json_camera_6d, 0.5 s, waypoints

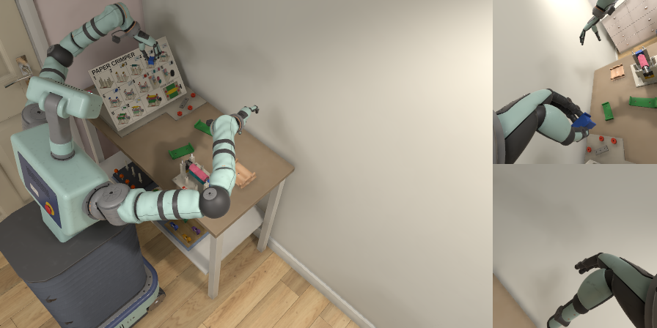R 3 -159 1476, 20 26 95, 55 -83 11, 81, tips 13 -10 103, 18 89 104, 3 90 105. L -375 -420 1571, -2 62 78, -100 -4 1, 15, tips 13 -25 105, 21 -52 106, 6 -53 105. Base. Camera 1363, 9 -62 -78
{"right": {"position": [0.003, -0.159, 1.476], "rotation": [-0.813, -0.497, 0.304, 0.548, -0.829, 0.111], "gripper": 0.081, "thumb": [0.013, -0.010, 0.103], "index": [0.018, 0.089, 0.104], "middle": [0.003, 0.090, 0.105]}, "left": {"position": [-0.375, -0.420, 1.571], "rotation": [-0.035, 0.783, -0.622, -0.999, -0.037, 0.009], "gripper": 0.015, "thumb": [0.013, -0.025, 0.105], "index": [0.021, -0.052, 0.106], "middle": [0.006, -0.053, 0.105]}, "base": [0.000, 0.000, 0.000]}

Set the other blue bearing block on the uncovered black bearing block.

{"right": {"position": [0.003, -0.159, 1.476], "rotation": [-0.813, -0.495, 0.305, 0.547, -0.830, 0.111], "gripper": 0.081, "thumb": [0.013, -0.010, 0.103], "index": [0.018, 0.089, 0.104], "middle": [0.003, 0.090, 0.105]}, "left": {"position": [-0.285, -0.256, 1.542], "rotation": [-0.406, 0.692, -0.597, -0.912, -0.346, 0.219], "gripper": 0.000, "thumb": [0.015, -0.039, 0.100], "index": [0.019, -0.044, 0.104], "middle": [0.005, -0.047, 0.103]}, "base": [0.000, 0.000, 0.000]}
